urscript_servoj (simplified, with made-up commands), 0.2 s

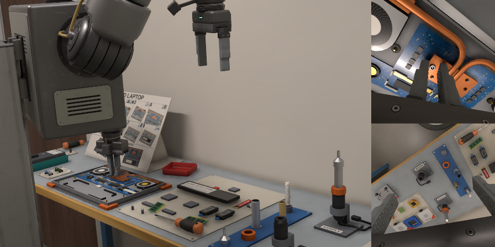R joints 152 12 -126 129 -38 37 -156, 369 -113 1291, 0 0 -100, 0 100 0, 110. L joints 63 78 -116 86 -37 -2 -41, 299 625 834, 0 0 -100, 66 -75 0, 14. Torso joints 880. Base. Camera -189 -1300 1457, 36 90 -23, 92 -39 -6
right: servoj([2.6605, 0.2176, -2.2010, 2.2445, -0.6547, 0.6471, -2.7238])
right: rq_move(0)
left: servoj([1.0996, 1.3664, -2.0271, 1.5074, -0.6474, -0.0419, -0.7105])
left: rq_move(222)
set_torso([0.880])
set_base([0.000, 0.000, 0.0000])

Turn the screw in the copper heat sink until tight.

right: servoj([2.6598, 0.2180, -2.2019, 2.2440, -0.6549, 0.6468, -2.7252])
left: servoj([1.0981, 1.3655, -2.0267, 1.5049, -0.6476, -0.0404, -0.1982])
set_base([0.000, 0.000, 0.0003])
